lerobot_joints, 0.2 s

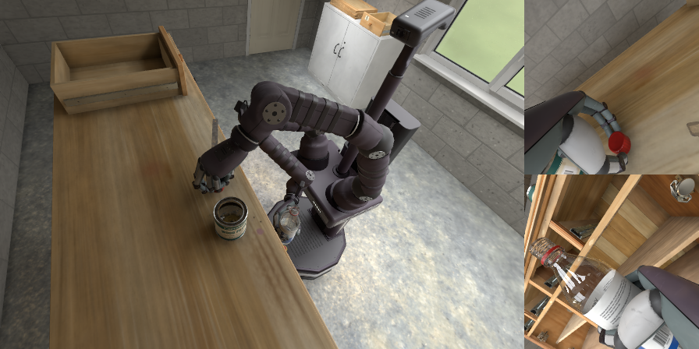R joints 9 67 55 140 -3 -78 23, 417 228 108, 15 99 -2, 99 -15 0, 26, tips 15 23 137, 21 67 139, 4 62 139, -13 69 135, -28 83 120. L joints -36 26 -11 56 -32 69 27, 670 134 450, 7 0 -100, -100 -7 -7, 30, tips 15 -17 140, 24 -63 141, 6 -61 141, -9 -32 71, -22 -32 62. Torso joints 527. Camera 770 497 973, -34 -52 -79, -90 43 10
{"right_j1.pos": 8.5, "right_j2.pos": 67.2, "right_j3.pos": 54.5, "right_j4.pos": 140.2, "right_j5.pos": -2.8, "right_j6.pos": -78.1, "right_j7.pos": 23.0, "right_grip.pos": 23, "right_thumb_x.pos": 15.3, "right_thumb_y.pos": 23.2, "right_thumb_z.pos": 137.0, "right_index_x.pos": 21.0, "right_index_y.pos": 66.7, "right_index_z.pos": 139.3, "right_middle_x.pos": 4.0, "right_middle_y.pos": 62.0, "right_middle_z.pos": 139.4, "right_ring_x.pos": -12.8, "right_ring_y.pos": 68.9, "right_ring_z.pos": 135.4, "right_little_x.pos": -27.7, "right_little_y.pos": 82.8, "right_little_z.pos": 120.2, "left_j1.pos": -36.0, "left_j2.pos": 26.1, "left_j3.pos": -11.2, "left_j4.pos": 56.5, "left_j5.pos": -32.0, "left_j6.pos": 69.5, "left_j7.pos": 27.4, "left_grip.pos": 26, "left_thumb_x.pos": 15.0, "left_thumb_y.pos": -16.6, "left_thumb_z.pos": 139.6, "left_index_x.pos": 23.8, "left_index_y.pos": -62.7, "left_index_z.pos": 141.1, "left_middle_x.pos": 6.2, "left_middle_y.pos": -60.9, "left_middle_z.pos": 141.1, "left_ring_x.pos": -8.9, "left_ring_y.pos": -32.2, "left_ring_z.pos": 70.7, "left_little_x.pos": -22.3, "left_little_y.pos": -31.6, "left_little_z.pos": 62.3, "t1.pos": 526.7}

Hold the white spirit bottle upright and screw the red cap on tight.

{"right_j1.pos": 8.5, "right_j2.pos": 66.9, "right_j3.pos": 54.6, "right_j4.pos": 140.2, "right_j5.pos": -2.4, "right_j6.pos": -77.9, "right_j7.pos": 22.8, "right_grip.pos": 10, "right_thumb_x.pos": 17.8, "right_thumb_y.pos": 47.1, "right_thumb_z.pos": 131.1, "right_index_x.pos": 20.1, "right_index_y.pos": 48.8, "right_index_z.pos": 135.3, "right_middle_x.pos": 4.3, "right_middle_y.pos": 56.4, "right_middle_z.pos": 136.7, "right_ring_x.pos": -12.5, "right_ring_y.pos": 65.6, "right_ring_z.pos": 134.4, "right_little_x.pos": -27.4, "right_little_y.pos": 80.3, "right_little_z.pos": 120.3, "left_j1.pos": -36.0, "left_j2.pos": 26.1, "left_j3.pos": -11.2, "left_j4.pos": 56.6, "left_j5.pos": -32.0, "left_j6.pos": 69.5, "left_j7.pos": 27.5, "left_grip.pos": 12, "left_thumb_x.pos": 16.0, "left_thumb_y.pos": -29.6, "left_thumb_z.pos": 137.6, "left_index_x.pos": 22.8, "left_index_y.pos": -56.7, "left_index_z.pos": 139.1, "left_middle_x.pos": 6.2, "left_middle_y.pos": -57.9, "left_middle_z.pos": 139.1, "left_ring_x.pos": -8.9, "left_ring_y.pos": -32.2, "left_ring_z.pos": 66.7, "left_little_x.pos": -22.3, "left_little_y.pos": -32.6, "left_little_z.pos": 59.3, "t1.pos": 526.8}
